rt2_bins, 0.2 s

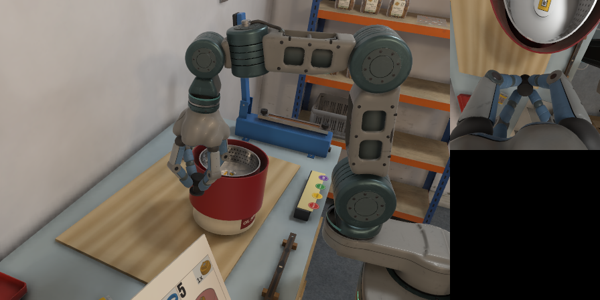R 547 91 220, 1 1 -100, -81 59 0, 26, tips 0 -22 157, 22 0 157, 0 23 157, -22 0 157. Base. Camera 272 756 695, 28 -83 -49, -93 -36 9

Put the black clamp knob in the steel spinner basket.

0 125 91 141 127 130 156 238 128 128 128 128 128 128 128 128 128 128 128 128 128 128 128
